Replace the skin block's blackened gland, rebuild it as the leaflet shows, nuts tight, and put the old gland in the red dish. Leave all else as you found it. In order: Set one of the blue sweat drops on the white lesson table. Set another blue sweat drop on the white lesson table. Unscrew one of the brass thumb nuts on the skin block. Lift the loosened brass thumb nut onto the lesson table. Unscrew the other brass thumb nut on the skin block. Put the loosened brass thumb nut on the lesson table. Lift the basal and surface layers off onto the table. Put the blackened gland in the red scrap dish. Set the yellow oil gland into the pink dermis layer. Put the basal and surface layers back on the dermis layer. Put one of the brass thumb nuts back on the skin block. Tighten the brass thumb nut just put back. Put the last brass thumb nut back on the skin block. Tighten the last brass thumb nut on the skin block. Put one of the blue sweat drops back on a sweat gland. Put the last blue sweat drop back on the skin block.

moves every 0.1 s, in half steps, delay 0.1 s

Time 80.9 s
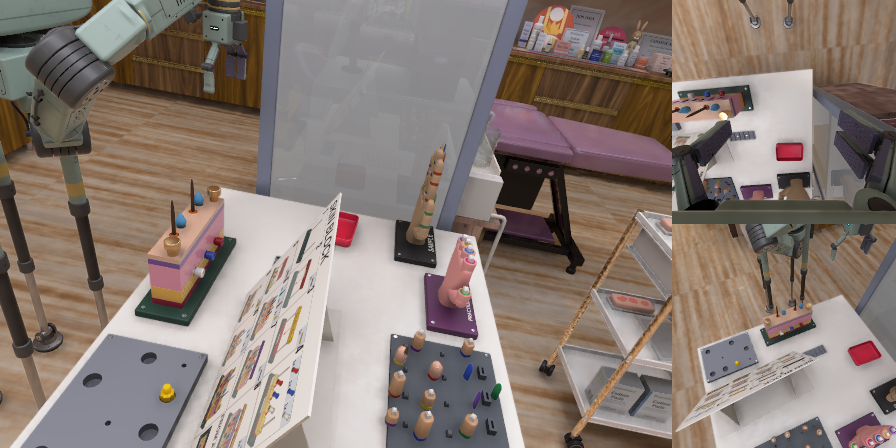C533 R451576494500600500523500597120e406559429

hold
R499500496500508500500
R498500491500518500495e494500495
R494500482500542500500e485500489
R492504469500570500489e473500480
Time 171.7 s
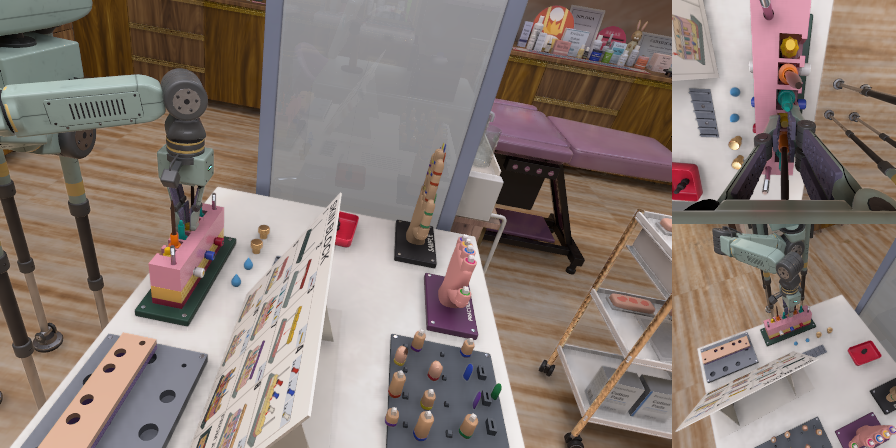C533 R448624431500600500400500509009e363578404

R500500500500500500512
hold
hold
hold
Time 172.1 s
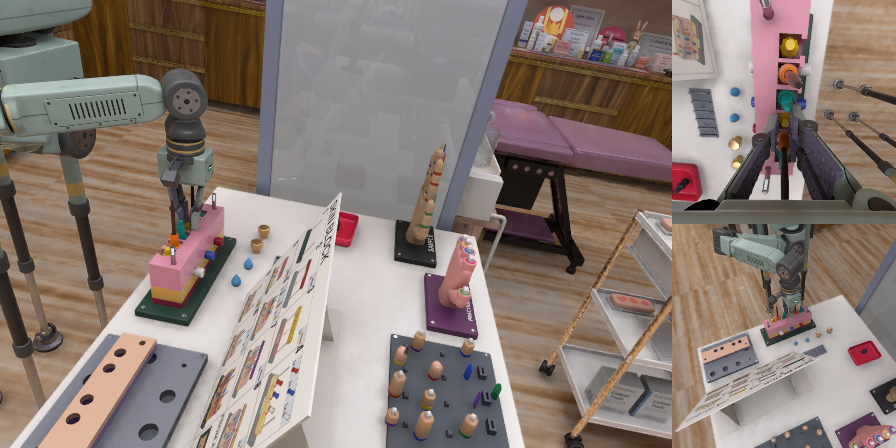C533 R448624431500600500400500509020e363578404

hold
R499494498
R499480498
R500454497
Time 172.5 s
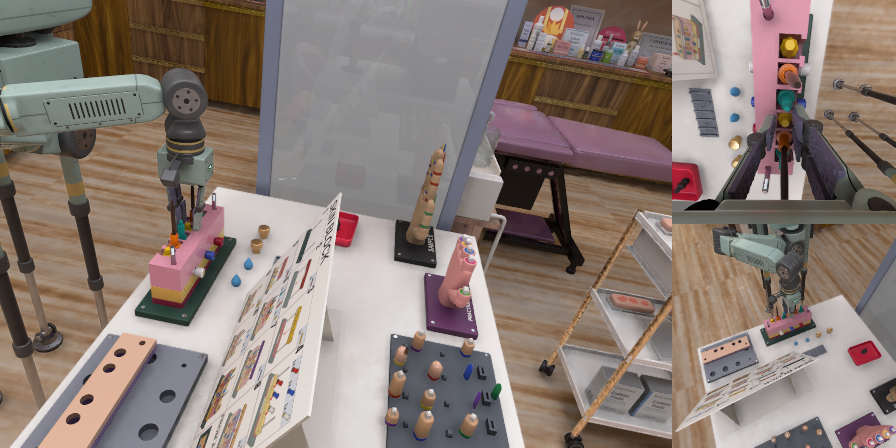C533 R448623431500600500400500509021e363577404

R501428494500500500507e506482508
R498412484e510486507
R497408472500502500513e514492505
R496416454e509490506
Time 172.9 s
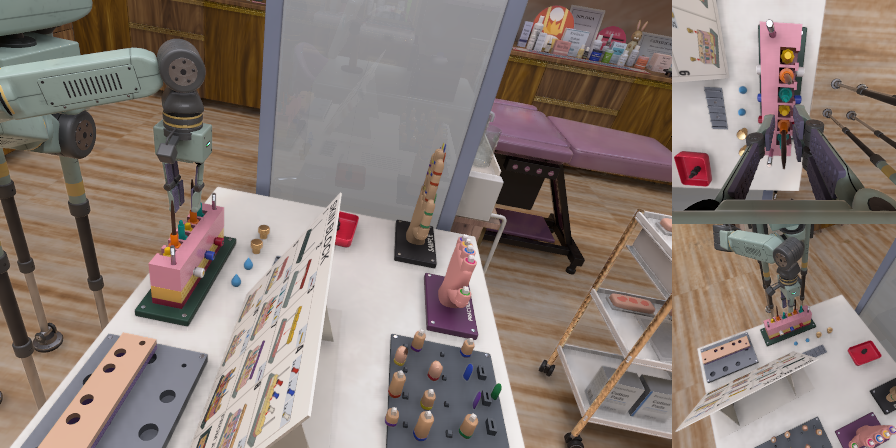C533 R448608429500600500400500509029e365574406

R493434433500502500509e501490504
R492462414
R491492403500502500511
R491520400
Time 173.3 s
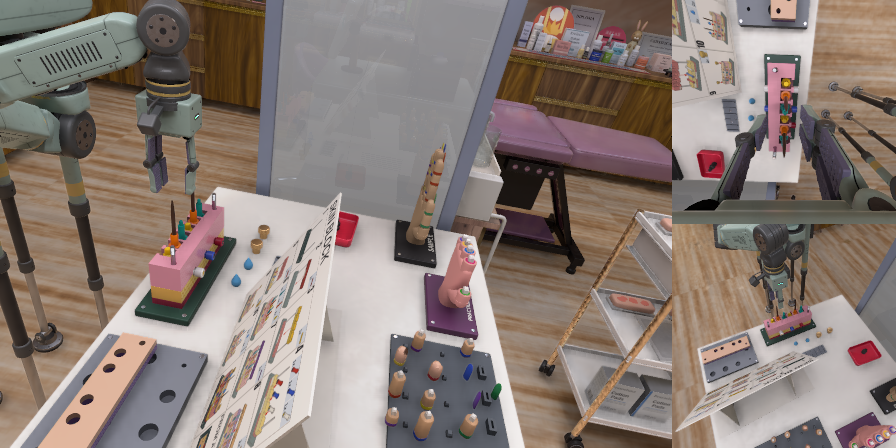C533 R446596414500600501401500511043e364573406

R491538400498502501511
R491548403e483522490
R490554408497502500511e481522491
R491560410
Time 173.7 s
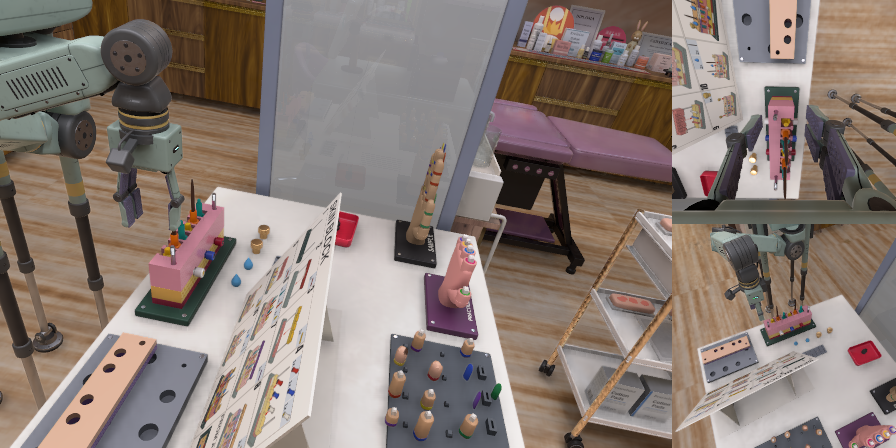C533 R444604393500600501401500512057e361578403

R492564412499502498509
R493564416e496524491
R491566417498502501506
R491570417
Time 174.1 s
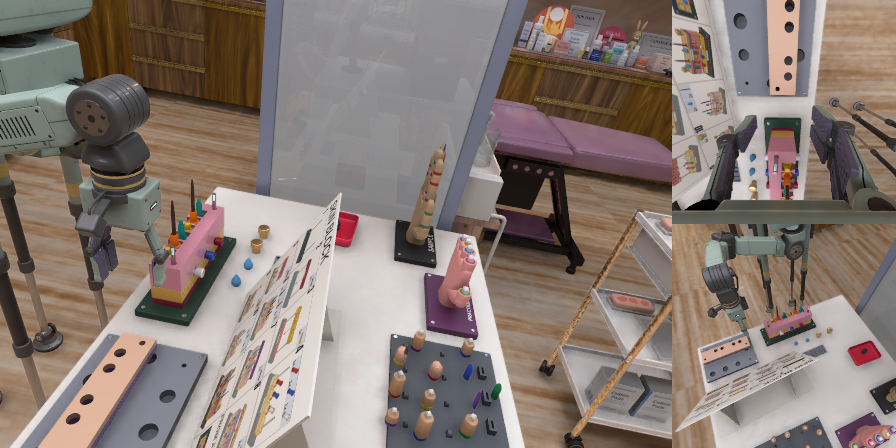C533 R442617374500600501401500513070e361585401

R492572419
R492570422
R495566429
R496560441
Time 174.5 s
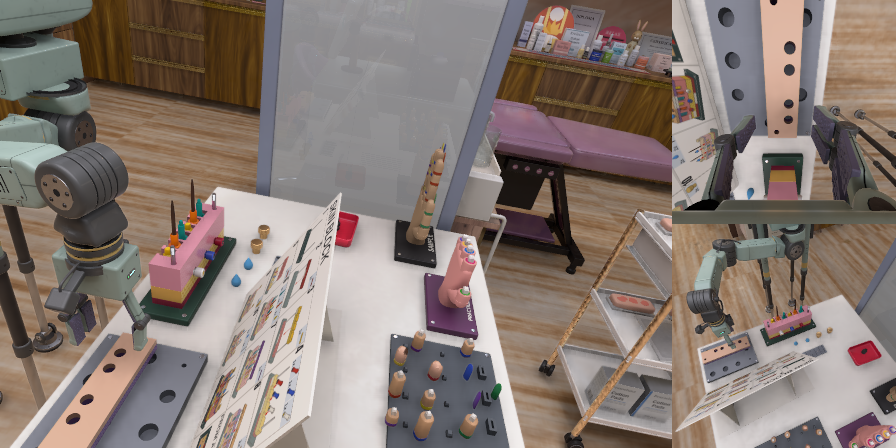C533 R440632357499600501401499514072e364592399

R496548458
R501530477
R501514492
R500504497
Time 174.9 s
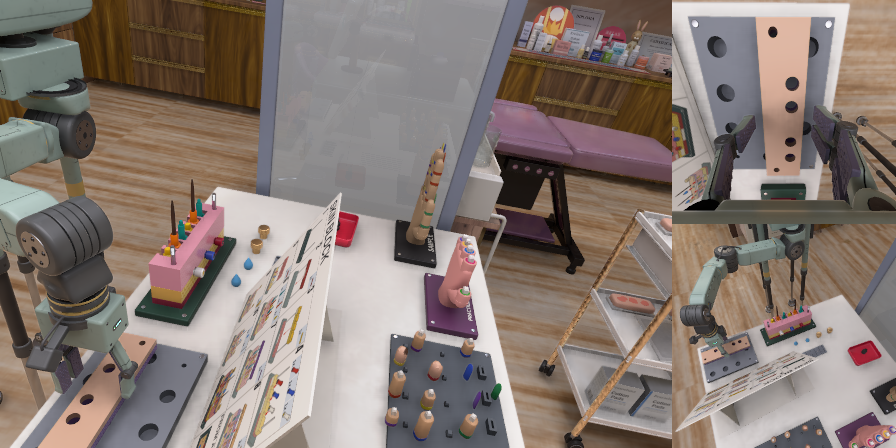C533 R439640349499600501401499513072e366596398

R500502500499502498500
hold
R500500500
hold
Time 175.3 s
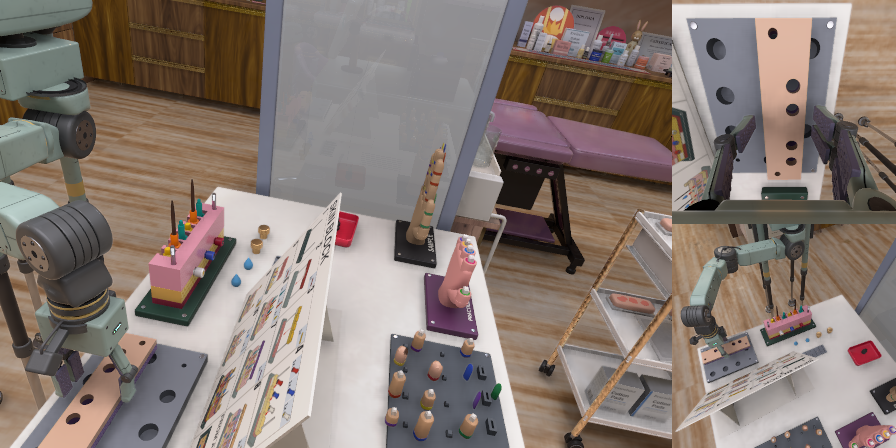C533 R439641349500600500401500514072e365596398

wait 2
R501504502
R501510502
R500520500
R499524498
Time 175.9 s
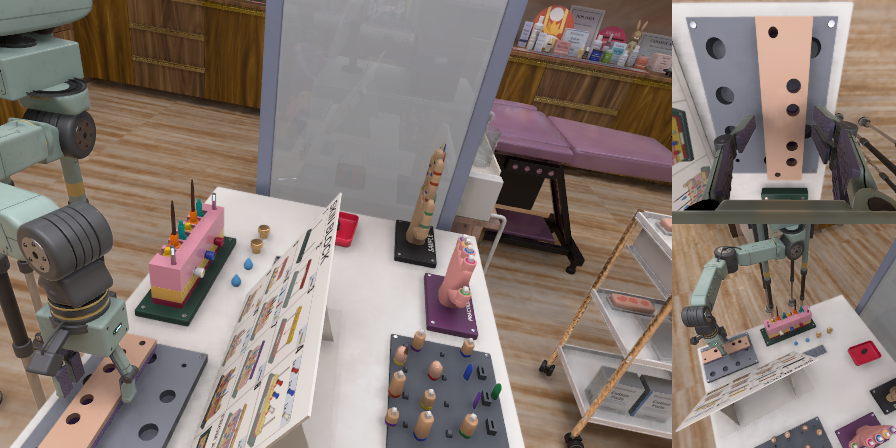C533 R439642349500600500401500514072e365597398

R499522498
R500516500
hold
hold
